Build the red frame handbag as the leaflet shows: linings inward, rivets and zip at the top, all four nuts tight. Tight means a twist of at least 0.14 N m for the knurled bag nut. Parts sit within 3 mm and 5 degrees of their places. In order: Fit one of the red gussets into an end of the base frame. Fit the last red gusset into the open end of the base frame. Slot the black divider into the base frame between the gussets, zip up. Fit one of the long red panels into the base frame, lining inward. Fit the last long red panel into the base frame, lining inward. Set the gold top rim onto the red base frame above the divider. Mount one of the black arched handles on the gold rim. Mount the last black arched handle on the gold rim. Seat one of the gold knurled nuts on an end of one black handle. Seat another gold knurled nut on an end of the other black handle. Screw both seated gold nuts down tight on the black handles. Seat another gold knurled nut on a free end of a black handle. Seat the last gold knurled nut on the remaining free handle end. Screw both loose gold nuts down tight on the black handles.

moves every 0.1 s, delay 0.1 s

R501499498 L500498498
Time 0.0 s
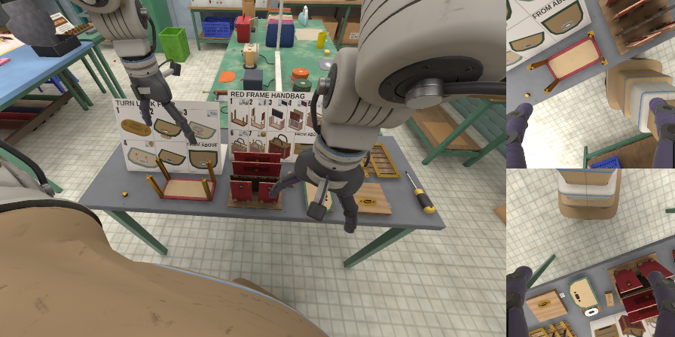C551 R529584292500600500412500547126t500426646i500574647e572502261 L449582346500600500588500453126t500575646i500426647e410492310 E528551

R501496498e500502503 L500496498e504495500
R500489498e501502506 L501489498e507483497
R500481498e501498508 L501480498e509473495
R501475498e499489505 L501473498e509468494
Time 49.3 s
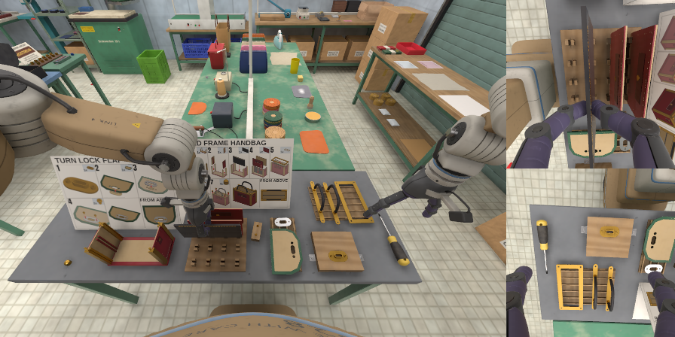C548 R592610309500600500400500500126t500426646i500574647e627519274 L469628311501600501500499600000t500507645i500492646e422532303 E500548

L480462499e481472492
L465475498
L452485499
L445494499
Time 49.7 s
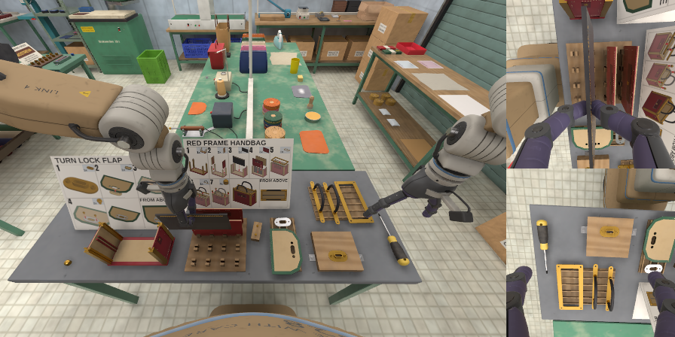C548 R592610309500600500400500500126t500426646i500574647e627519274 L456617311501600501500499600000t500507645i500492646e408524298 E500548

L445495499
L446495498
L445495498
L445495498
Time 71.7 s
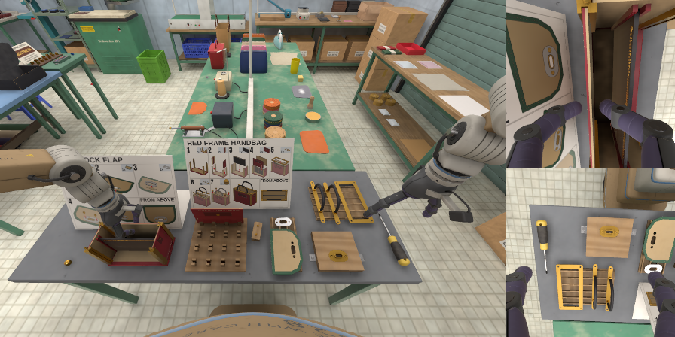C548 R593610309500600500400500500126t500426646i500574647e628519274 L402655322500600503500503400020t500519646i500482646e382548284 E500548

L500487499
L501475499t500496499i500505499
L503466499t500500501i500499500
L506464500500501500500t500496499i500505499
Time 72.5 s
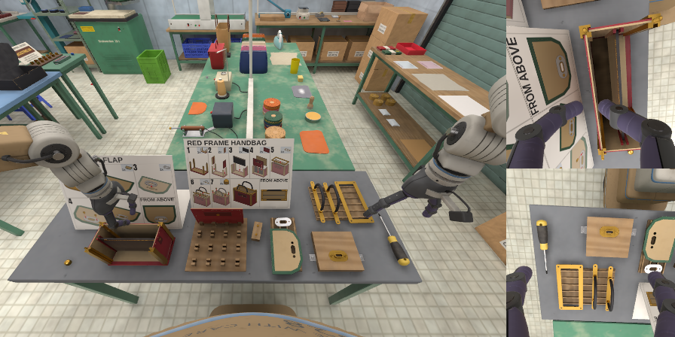C548 R593610309500600500400500500126t500426646i500574647e628519274 L406639322500600502483502401018t500518646i500483647e381539283 E500548

L514498502500520501500
L515499502500520500500
L515500502500520500500
L515500502500520500500
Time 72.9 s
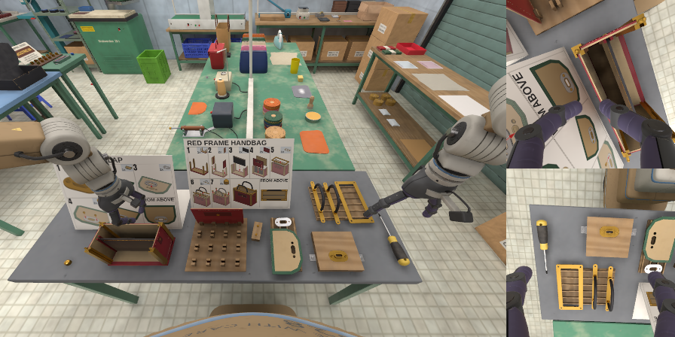C548 R593610309500600500400500500126t500426646i500574647e628519274 L412639324500600502456502410018t500518646i500483647e384539286 E500548

L515500502500521501500
L515500502500520501500
L515500502500520500500e514497510
L515500502499520500500e515497511
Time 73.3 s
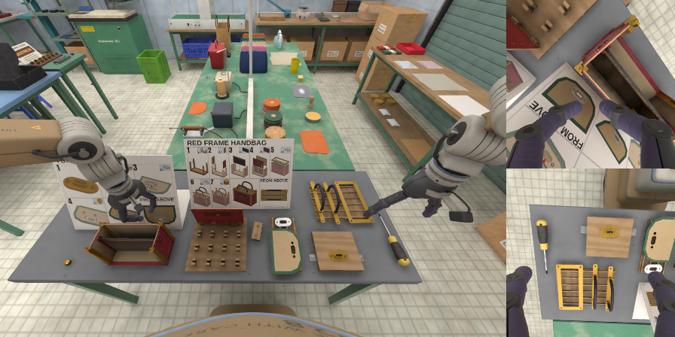C548 R593609309500600500400500500126t500426646i500574647e628519274 L418639325500600502432501427018t500518646i500483647e389538290 E500548

L515500502500520500500e515497510
L516499502500520500500
L516500502500520500500
L515500502500520501500
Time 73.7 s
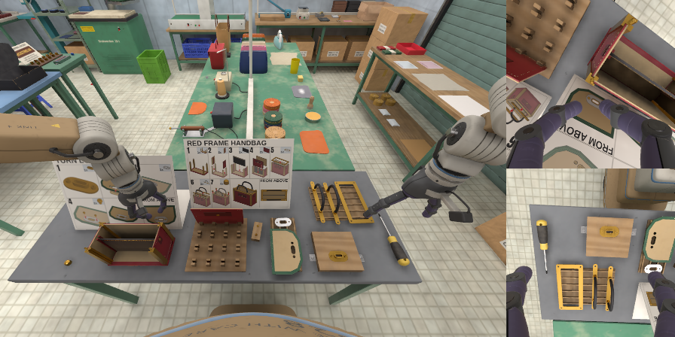C548 R592610309500600500400500500126t500426646i500574647e627519274 L424640326500600501414501449018t500518646i500483647e395537293 E500548

L514500502500520500500
L515500502500520500500e511505507
L515500502500520500500e511508506
L515501502500520500500e514504507
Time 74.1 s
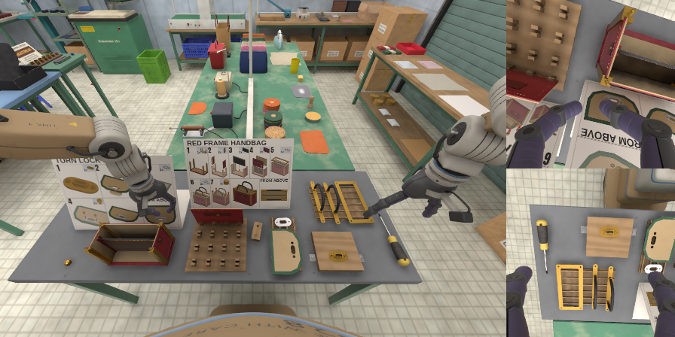C548 R593610309500600500400500500126t500426646i500574647e627519274 L431641328500600501403500476018t500518646i500483647e399538296 E500548

L515500502500520500500
L515500502500520500500
L515500502500520500500
L514500502500520500500
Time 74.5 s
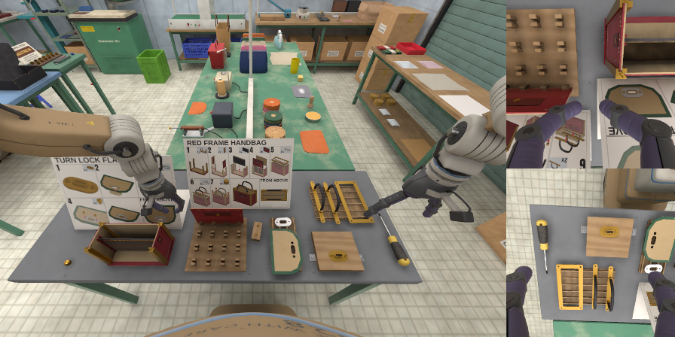C548 R592610309500600500400500500126t500426646i500574647e627519274 L437641329500600501400500505018t500518646i500483647e405538298 E500548

L514500502500520500500
L514500502500519500500
L515500502500519500500
L515500502500520500500e515505505
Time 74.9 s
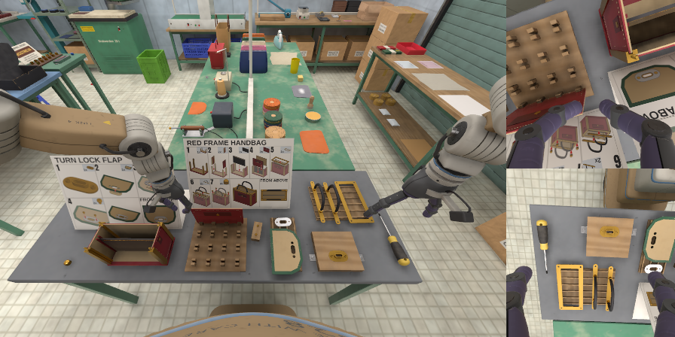C548 R592610309500600500400500500126t500426646i500574647e627519273 L443642331500600500405500532018t500518646i500483647e411538301 E500548

L515500502500521500500
L514500502500520500500
L514500502501520500500
L514500502501520500500
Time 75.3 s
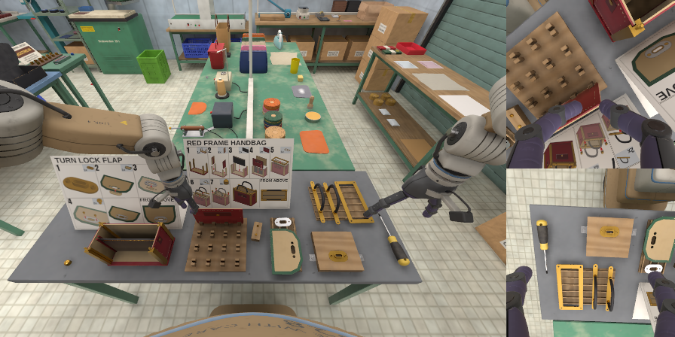C548 R592610309500600500400500500126t500426646i500574647e627519273 L449643332500600500419500559018t500518646i500483647e417539302 E500548

L514500502500519500500
L514500502500519500500e516505503
L514500502500520500500e516506503
L514500502500520500500e517505503
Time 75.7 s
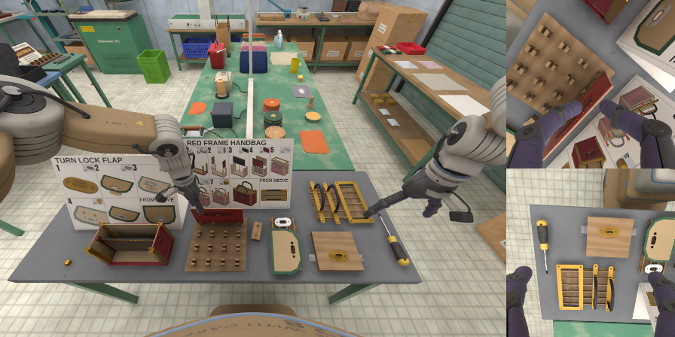C548 R592610309500600500400500500126t500426646i500574647e627519274 L456643333500600500439500579018t500518646i500483647e423540303 E500548

L515500502500520500500e518505501
L514500502500520500500e517507502
L514500502501520500500
L514500501501520500500
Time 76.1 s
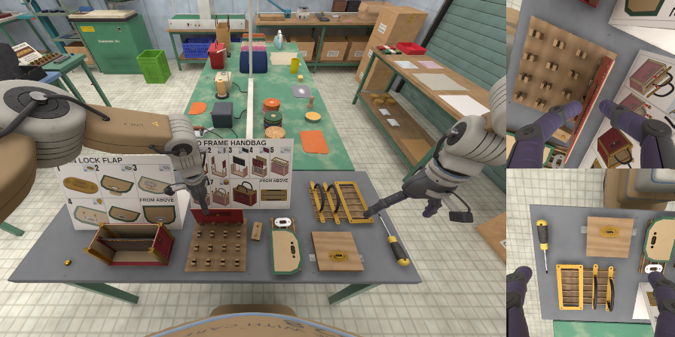C548 R592610309500600500400500500126t500426646i500574647e627519273 L462644335500600500464500593018t500518646i500483647e430541303 E500548

L514500502500520500500e518506499
L514500502500519500500e517507498
L513500501500518500500
L511499501500516500500
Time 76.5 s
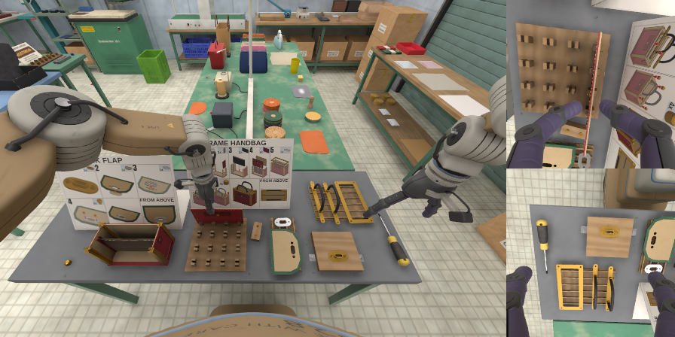C548 R592610309500600500400500500126t500426646i500574647e627519274 L468644336499600500491500600018t500518646i500483647e436543303 E500548

L506499501500510500500
hold
hold
hold
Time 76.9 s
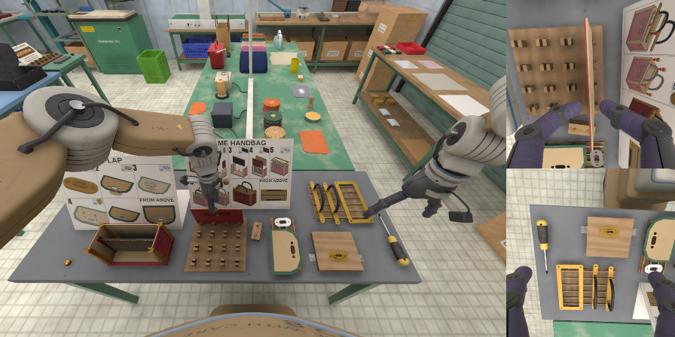C548 R592610309500600500400500500126t500426646i500574647e627519274 L470645337499600500500500600018t500518646i500483647e439543303 E500548

hold
hold
L498499498
hold
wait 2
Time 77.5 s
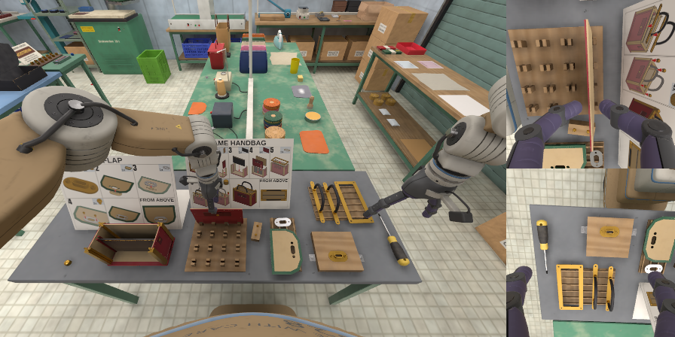C548 R592610309500600500400500500126t500426646i500574647e627519274 L470645337499600500500500600018t500518646i500483647e438543303 E500548

L497506498500500499500
L497514498e499517498
L497520498501500499500e501522498
L498520498
L499515498
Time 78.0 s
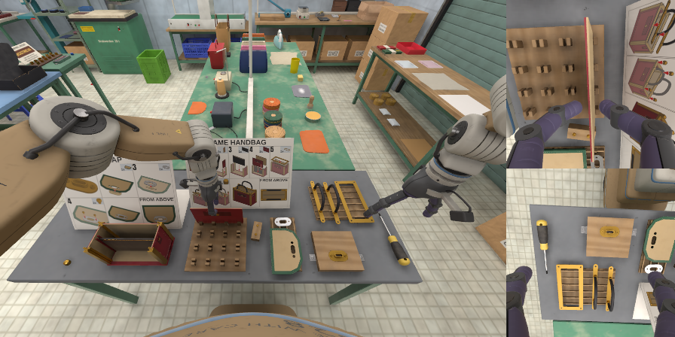C548 R592610309500600500400500500126t500426646i500574647e627519274 L469651337500600500500500600018t500518646i500483647e438550303 E500548

L499512498
L499506498
hold
hold
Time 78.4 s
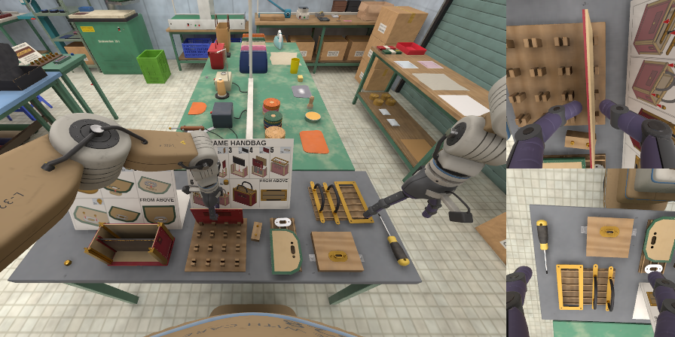C548 R592610309500600500400500500126t500426646i500574647e627519274 L469656336500600500500500600018t500518646i500483647e439553302 E500548

hold
Lt500495500i500505500
hold
Lt500495500i500505500
Lt500495500i500505500
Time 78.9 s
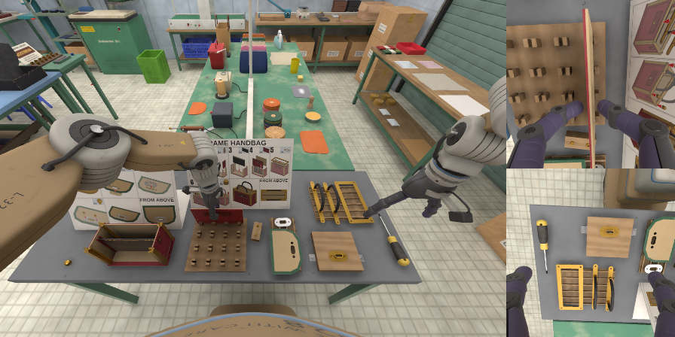C548 R592610309500600500400500500126t500426646i500574647e627519274 L469656336500600500500500600010t500514646i500487647e439553302 E500548

Lt500495500i500505500
Lt500495500i500505500
Lt500495500i500506500
Lt500497499i500506498
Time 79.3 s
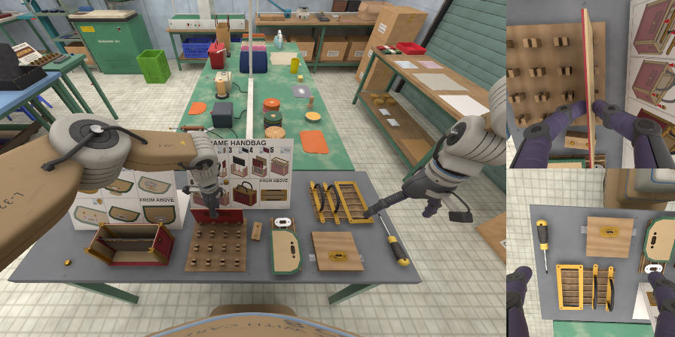C548 R592610309500600500400500500126t500426646i500574647e627519274 L469656336500600501500499600001t500508647i500491648e439553302 E500548

Lt500490495i500516492
Lt500484490i500525484
Lt500482489i500527483
Lt500481490i500527484
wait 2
L499487499
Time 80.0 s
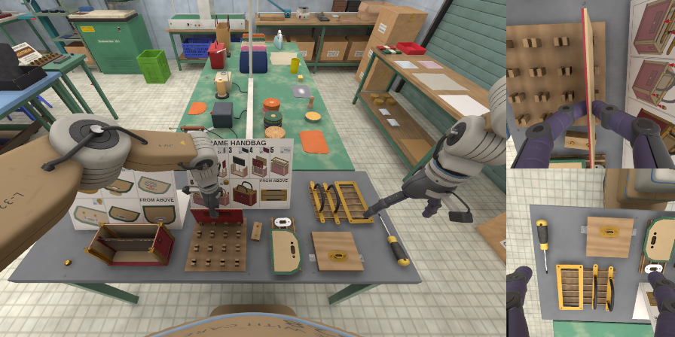C548 R592610309500600500400500500126t500426646i500574647e627519274 L469656336500600500500500600000t500507645i500493646e439553302 E500548

L499474499
L498462498
L498455498
L498451498499500500500
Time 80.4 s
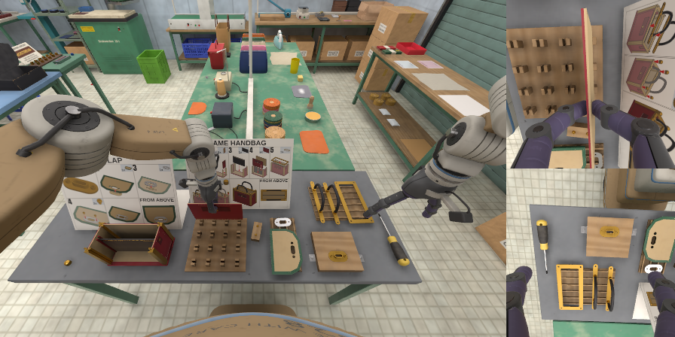C548 R592610308500600500400500500126t500426646i500574647e627519274 L469642336501600501500499600000t500507645i500493646e435543303 E500548

L499449498
L498450498
L496452497
L484460491
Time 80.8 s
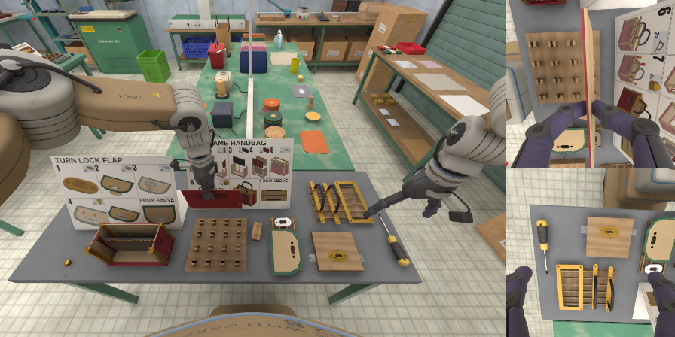C548 R592610309500600500400500500126t500426646i500574647e627519274 L469622336501600501500499600000t500507645i500493646e431529303 E500548

L471468483
L458481477
L450489473e450489487
L446495471e449492483
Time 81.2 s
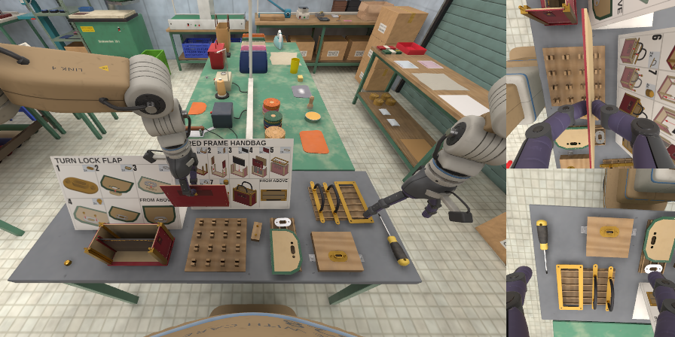C548 R592610309500600500400500500126t500426646i500574647e627519274 L454613328501600501500499600000t500507645i500493646e412522299 E500548

L447496471e450494479
L449496472
L449496472
L448496472
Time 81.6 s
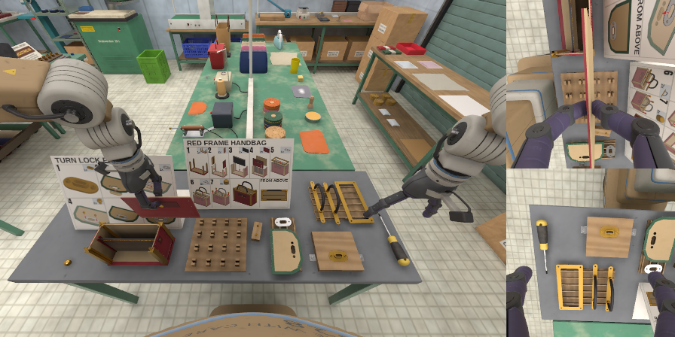C548 R593610309500600500400500500126t500426646i500574647e627519274 L433612317501600501500499600000t500507645i500493646e392520288 E500548

L447496471
L447496471
L450497472
L455502475e472508464
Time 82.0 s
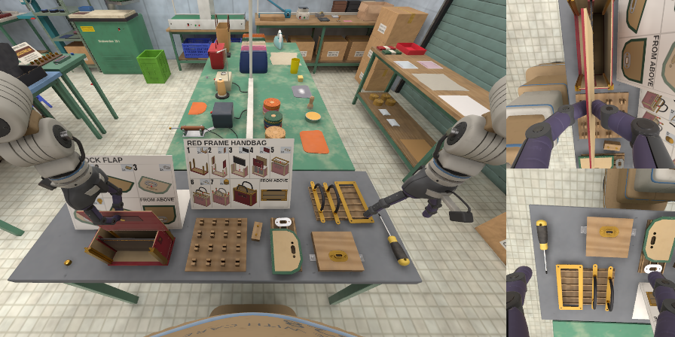C548 R593610309500600500400500500126t500426646i500574647e628519274 L411611306501600501500499600000t500507645i500493646e374523271 E500548

L464508480
L478514487
L490517493
L498512498
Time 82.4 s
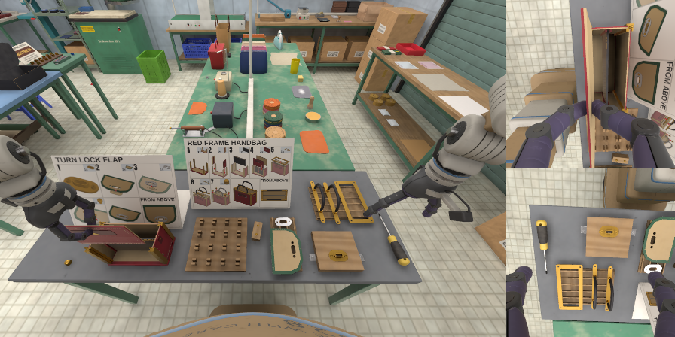C548 R593610309500600500400500500126t500426646i500574647e628519274 L401616301501600500500500600000t500507645i500493646e368527263 E500548

hold
hold
hold
hold
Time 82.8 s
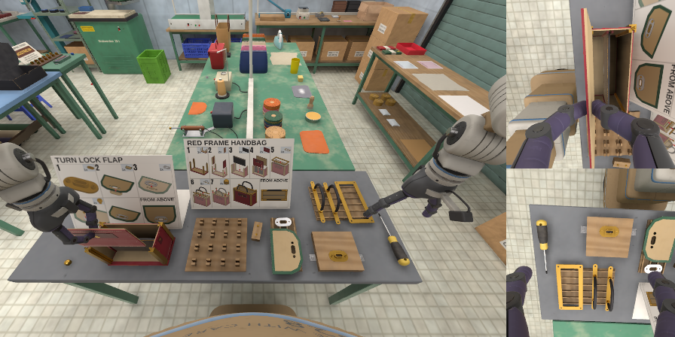C548 R593610309500600500400500500126t500426646i500574647e628519274 L401618300501600500500500600000t500507645i500493646e368528264 E500548

hold
L501499499
L502499499
hold
L501498499
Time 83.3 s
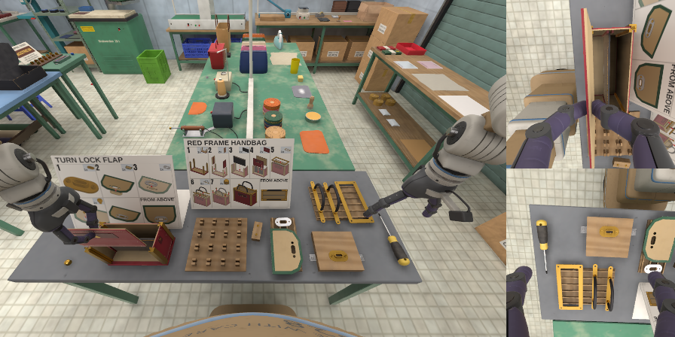C548 R593610309500600500400500500126t500426646i500574647e628519274 L401618301501600500500500600000t500507645i500493646e368528264 E500548

hold
hold
L500501500498500500500
L500505500496500500500
L501509499
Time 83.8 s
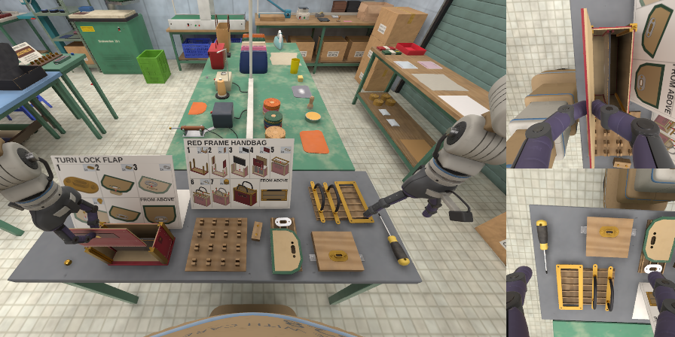C548 R593610309500600500400500500126t500426646i500574647e628519274 L401619301501600497500503600000t500507645i500493646e369528266 E500548

L501510499
L500506498
L500501498500500500500
hold
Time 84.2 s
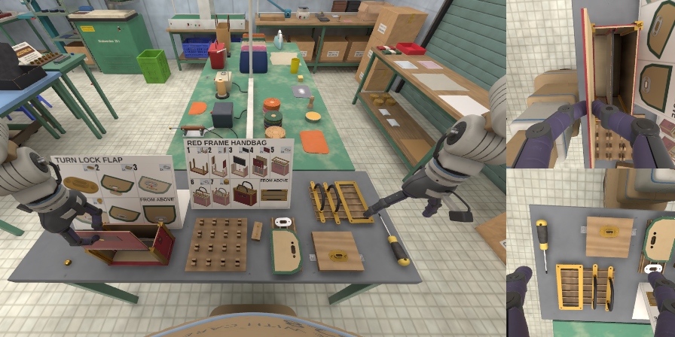C548 R593610309500600500400500500126t500426646i500574647e628519274 L401622301501600496500504600000t500507645i500493646e370529267 E500548

hold
L500502500
L500506500
L500508499
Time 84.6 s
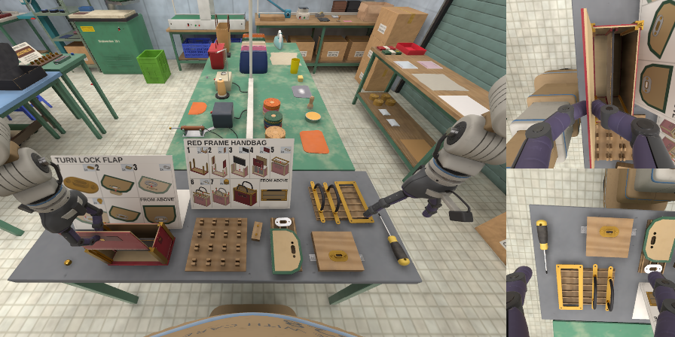C548 R593610309500600500400500500126t500426646i500574647e628519274 L401623301501600496500504600000t500507645i500493646e370530268 E500548

L500508498
L500509499
L500511499500500500500
L500518499
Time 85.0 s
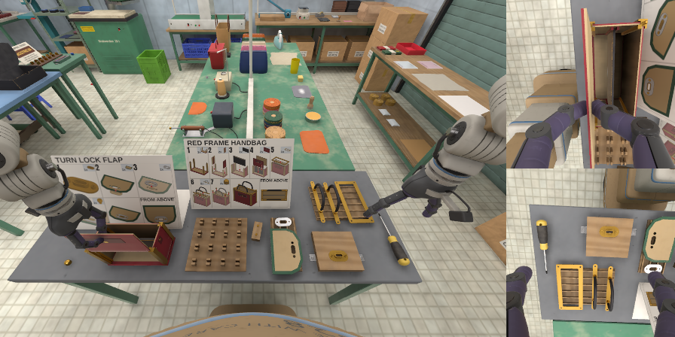C548 R593610309500600500400500500126t500426646i500574647e628519274 L401628301501600496500504600000t500507645i500493646e370532269 E500548

L501525499e503520507
L501530498e504525507
L500533498
L500532499
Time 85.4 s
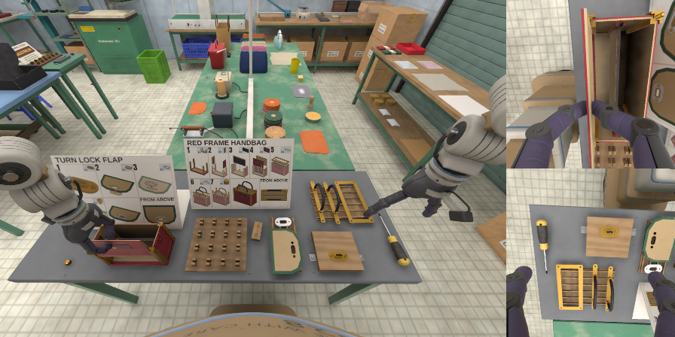C548 R593610309500600500400500500126t500426646i500574647e628519274 L401640301500600495500505600000t500507645i500493646e371540271 E500548

L500532499
L500525499
L500518499
L500512499e502511501
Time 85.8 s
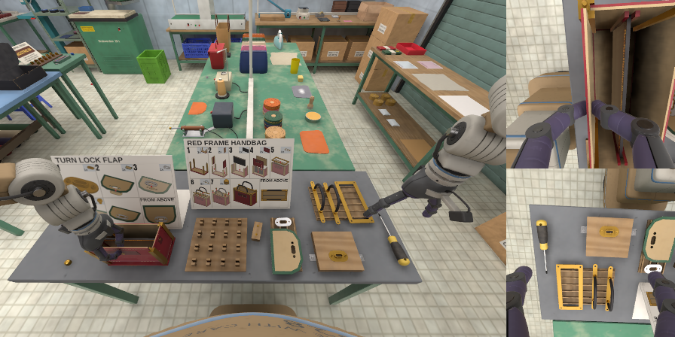C548 R593610309500600500400500500126t500426646i500574647e628519274 L401652301500600495500505600000t500507645i500493646e374546274 E500548

L500508499e502510501
Le501507500
L501500499
hold
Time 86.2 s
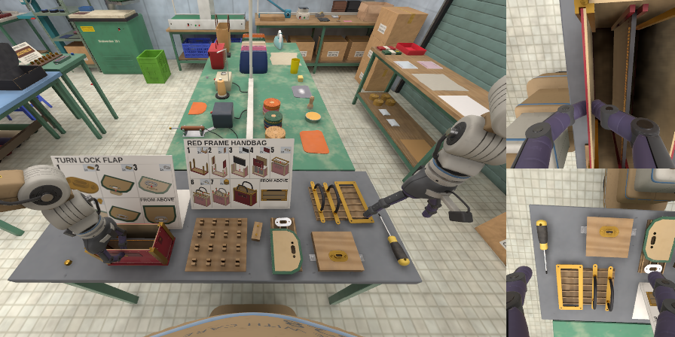C548 R593610309500600500400500500126t500426646i500574647e628519274 L401655301500600496500504600000t500507645i500493646e374549273 E500548

hold
Lt500486493i500521489
Lt500495498i500508497
Lt500501500i500499500
Lt500503500i500497500
Lt500505500i500496500
Lt500510500i500491500
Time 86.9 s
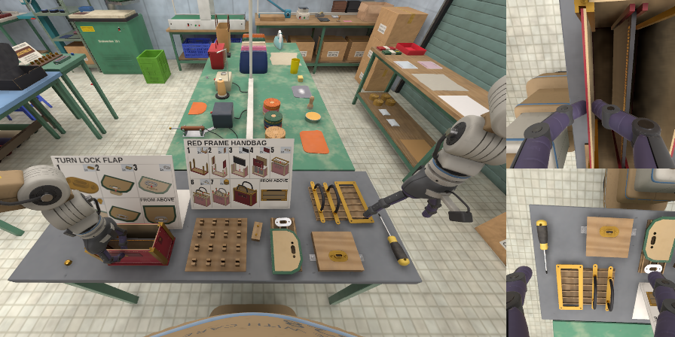C548 R593610309500600500400500500126t500426646i500574647e628519274 L401655301500600496500504600003t500510646i500490647e373549273 E500548

hold
Lt500505500
Li500498500
hold
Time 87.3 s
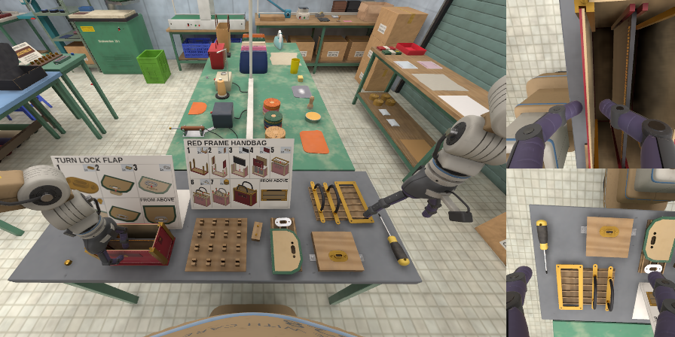C548 R593610309500600500400500500126t500426646i500574647e628519274 L401655301500600496500504600019t500518646i500482647e373549273 E500548

hold
hold
R507506497500501500500t500505500i500495500 L500490499
R515515496500503500500 L500479499
R525526495500505500500t500505500 L501467499
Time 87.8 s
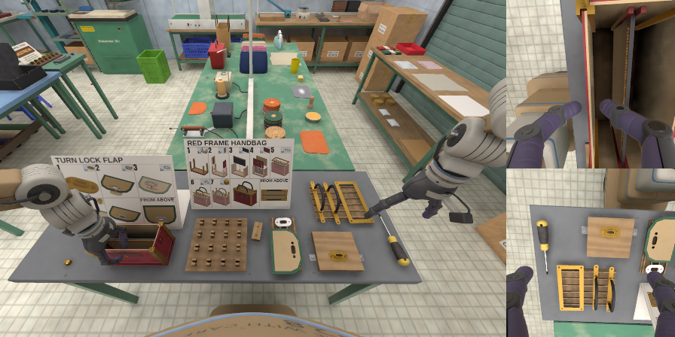C548 R595613308500600500400500502123t500430646i500570647e629521273 L402651301501600496500504600020t500518646i500482647e373547272 E500548

R532533494500506500500t500504500i500496500 L502460500
R535537494501506500500t500505502i500491503e516531486 L505457502
R537538493501506500500t500501500i500498500e515534484 L509454505500500500500
R537539493501507500500t500507502i500488502e513532484 L513453507501500501500e506476507
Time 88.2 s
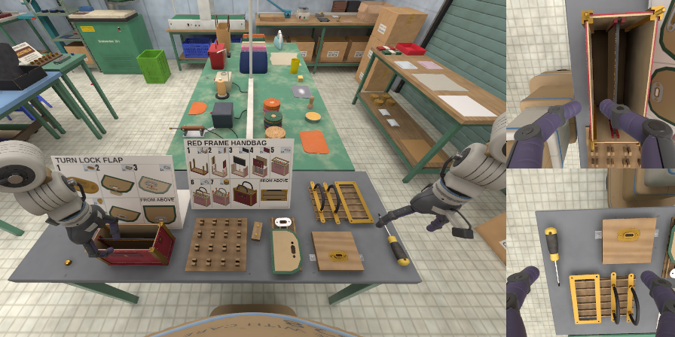C548 R609628306500600500400500510112t500434647i500563648e635533267 L403634302501600497500503600020t500518646i500482647e370539270 E500548

R536538494501507500500t500499499i500503498e509526487 L515453509501500501500e510470511
R536538493501507499500t500506501i500491501e506523490 L515455510501500500500e511465510
R537538493501507499500t500496498i500507498e503522493 L514459509501500500500e510469507
R535537494501507500500 L510468506e510475506
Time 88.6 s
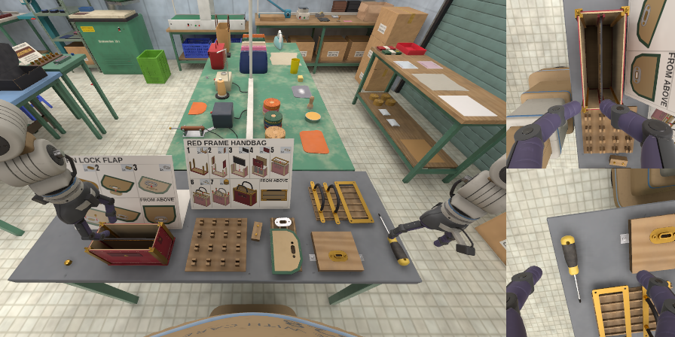C548 R624645304500600499402500520104t500438647i500559648e638543263 L409616306500600500500500600020t500518646i500482647e373527272 E500548

R535537494501506500500 L507478504500500500500e509481505
R534536494501506500500i500503499 L503488502e506488503
R531534494501506500500
R524526496501505499500
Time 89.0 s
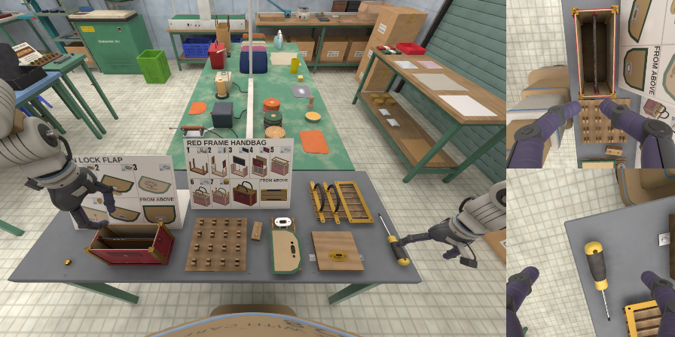C548 R638660302499600499404499529116t500433646i500566647e637550264 L411610308500600500500500600020t500518646i500482647e375521273 E500548

R516517497501503499500
R507508499
R502502499501501500500
hold
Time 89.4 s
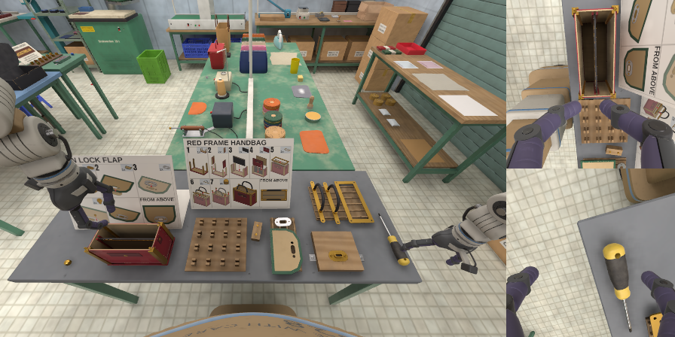C548 R643665301500600500405500531116t500433646i500566647e636553265 L411610308500600499500501600020t500518646i500482647e375521273 E500548

hold
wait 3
R499498500 L498500498
hold
hold
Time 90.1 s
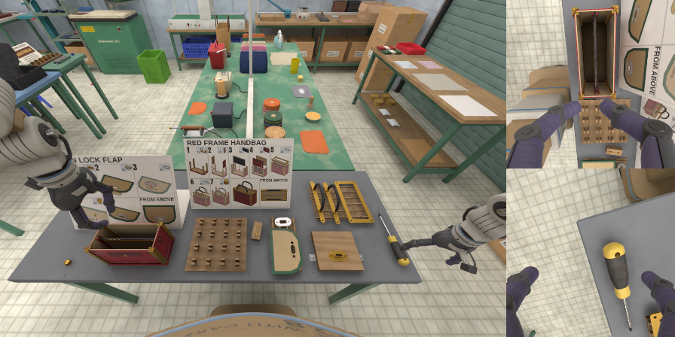C548 R643665302500600500405500532116t500433646i500566647e636553265 L411610308500600499500501600020t500518646i500482647e375522273 E500548

hold
B502500505
B507498517
B513497533
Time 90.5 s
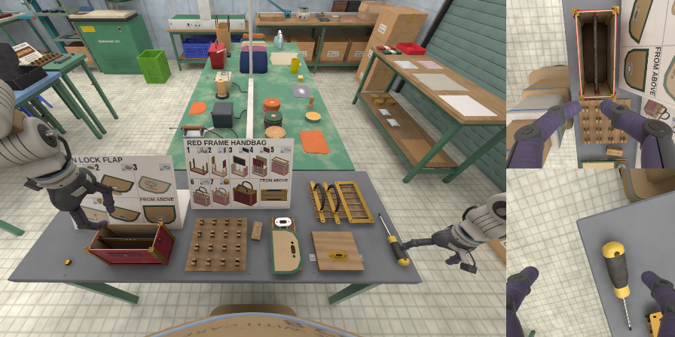C548 R643665302500600500405500532116t500433646i500566647e635553267 L411610308500600500500500600020t500518646i500482647e375522273 E500548

L500499501 B519496549
B524496561
B527495568
B527495568
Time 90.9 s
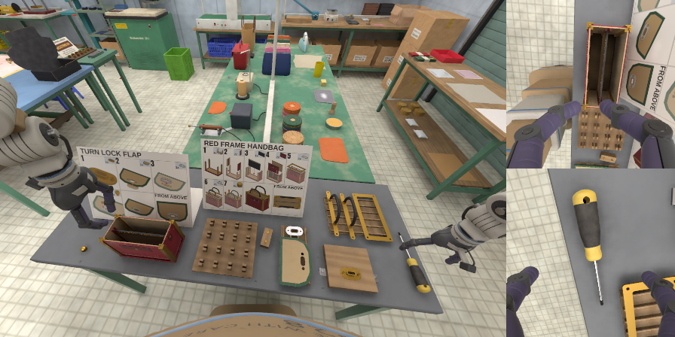C548 R642665302500600500405499532116t500433646i500566647e634553270 L411610308500600499500501600020t500518646i500482647e374521272 E500548

B525496565
B521496554
B515497540
B508498521
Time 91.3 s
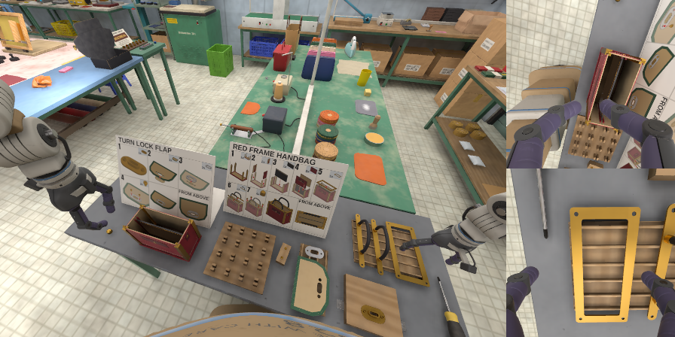C548 R643665301500600500405500532116t500433646i500566647e635553266 L411610307500600499500501600020t500518646i500482647e375521271 E500548

hold
hold
hold
hold
